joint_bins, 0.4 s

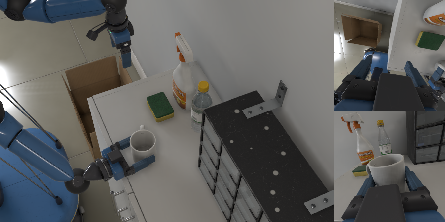R joints 50 -5 67 107 -61 -122, 475 -401 48, 99 11 0, 11 -99 0, 78. L joints -34 32 76 0 -108 34, 524 -88 147, 0 0 -100, 0 -100 0, 94. Torso joints 728. Camera 263 -1099 1239, 23 54 -81, 92 -40 -1

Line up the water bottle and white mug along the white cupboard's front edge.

128 128 127 129 128 126 248 128 128 128 128 128 128 255 128
